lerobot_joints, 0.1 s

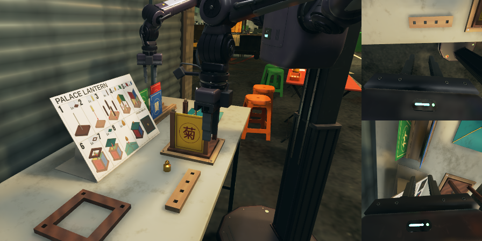R joints 109 32 -126 76 -68 22 49, 578 -250 1030, 0 1 -100, -100 9 1, 29. L joints 124 66 -133 111 -74 8 -83, 431 344 1031, 0 0 -100, -56 -83 0, 34. Torso joints 825. Base. Camera 577 909 1295, -11 -92 -37, -99 12 2
{"right_j1.pos": 109.2, "right_j2.pos": 32.3, "right_j3.pos": -126.4, "right_j4.pos": 76.4, "right_j5.pos": -68.2, "right_j6.pos": 21.9, "right_j7.pos": 48.5, "right_grip.pos": 27, "left_j1.pos": 123.5, "left_j2.pos": 65.7, "left_j3.pos": -133.1, "left_j4.pos": 110.7, "left_j5.pos": -74.0, "left_j6.pos": 7.7, "left_j7.pos": -83.1, "left_grip.pos": 31, "t1.pos": 825.4, "forward.pos": 0.0, "left.pos": 0.0, "turn_left.pos": 0.0}

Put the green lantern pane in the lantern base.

{"right_j1.pos": 106.4, "right_j2.pos": 32.6, "right_j3.pos": -127.3, "right_j4.pos": 65.6, "right_j5.pos": -69.2, "right_j6.pos": 23.8, "right_j7.pos": 50.1, "right_grip.pos": 27, "left_j1.pos": 123.5, "left_j2.pos": 65.7, "left_j3.pos": -133.1, "left_j4.pos": 110.7, "left_j5.pos": -74.0, "left_j6.pos": 7.8, "left_j7.pos": -83.1, "left_grip.pos": 31, "t1.pos": 825.4, "forward.pos": -0.1, "left.pos": 0.1, "turn_left.pos": 0.0}
